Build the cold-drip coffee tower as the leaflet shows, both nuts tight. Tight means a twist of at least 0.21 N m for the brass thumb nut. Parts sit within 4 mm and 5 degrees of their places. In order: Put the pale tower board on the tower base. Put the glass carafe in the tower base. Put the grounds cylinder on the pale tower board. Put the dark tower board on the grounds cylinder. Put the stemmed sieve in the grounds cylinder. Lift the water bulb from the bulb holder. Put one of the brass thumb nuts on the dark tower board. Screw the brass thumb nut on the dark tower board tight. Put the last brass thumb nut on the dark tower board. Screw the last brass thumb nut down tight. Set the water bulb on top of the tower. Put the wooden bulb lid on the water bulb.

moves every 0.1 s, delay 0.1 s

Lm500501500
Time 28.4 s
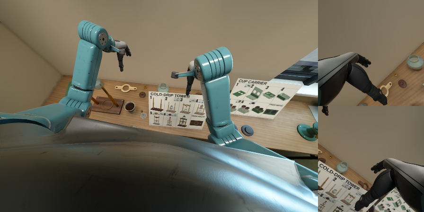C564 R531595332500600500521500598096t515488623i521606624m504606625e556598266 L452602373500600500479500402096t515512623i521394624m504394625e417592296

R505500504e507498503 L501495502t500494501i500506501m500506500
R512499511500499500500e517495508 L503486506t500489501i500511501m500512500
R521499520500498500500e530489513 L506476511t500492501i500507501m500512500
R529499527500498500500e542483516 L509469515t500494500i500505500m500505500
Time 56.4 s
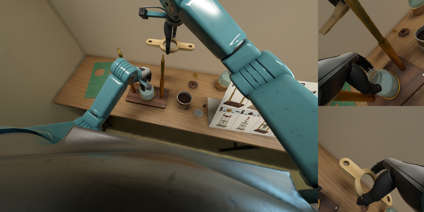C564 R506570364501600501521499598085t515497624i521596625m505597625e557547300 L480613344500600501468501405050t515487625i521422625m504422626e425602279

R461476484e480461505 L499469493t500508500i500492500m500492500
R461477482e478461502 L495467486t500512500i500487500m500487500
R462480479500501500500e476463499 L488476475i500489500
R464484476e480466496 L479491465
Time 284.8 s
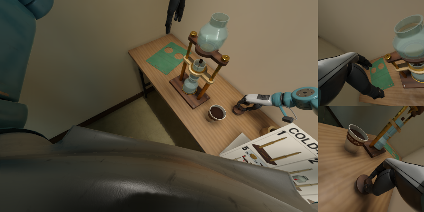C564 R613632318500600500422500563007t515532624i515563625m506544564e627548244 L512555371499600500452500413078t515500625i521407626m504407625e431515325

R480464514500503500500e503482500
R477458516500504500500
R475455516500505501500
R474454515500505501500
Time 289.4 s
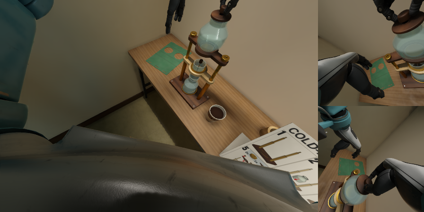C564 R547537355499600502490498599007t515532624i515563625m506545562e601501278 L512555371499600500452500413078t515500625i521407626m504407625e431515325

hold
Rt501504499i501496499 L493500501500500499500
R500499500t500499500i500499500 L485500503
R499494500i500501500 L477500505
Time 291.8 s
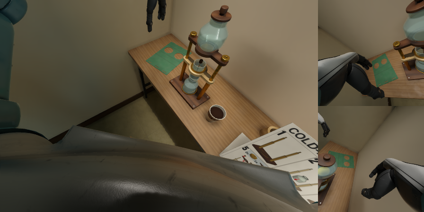C564 R588518354500600501490499599026t515519624i515575625m506543574e610501268 L495556374500600500452500413078t515500625i521407626m504407625e417517322

hold
hold
hold
hold
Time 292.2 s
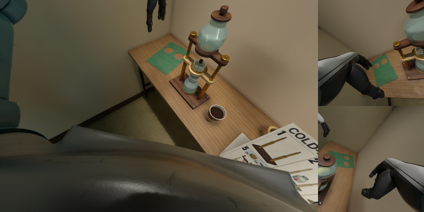C564 R588518354500600501490499599026t515519624i515575625m506543574e610501268 L495556374500600500452500413078t515500625i521407626m504407625e417517322

done
